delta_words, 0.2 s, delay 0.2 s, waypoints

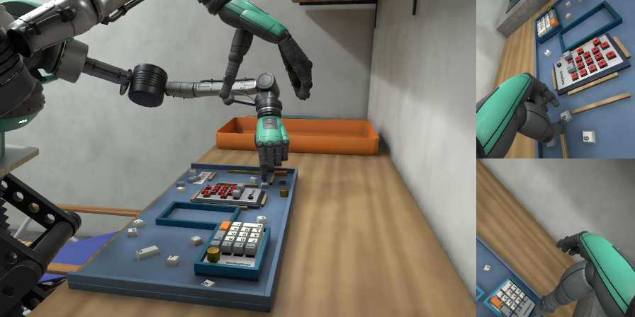R 38 67 638, 0 100 0, 100 0 5, 96, tips 15 -12 123, 21 106 124, 4 106 125, -13 107 122, -28 104 102. L 61 298 945, -1 100 0, -1 0 100, 13, tips 15 -27 124, 15 -67 125, 7 -43 74, -10 -40 66, -21 -39 60. Base. Camera 347, 0 27 96, 100 1 0

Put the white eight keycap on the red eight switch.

R right 0 L right 2 down 6 away 1 tipaway 0 close 1t500500500i500499500m500500500l500500500 B499500500
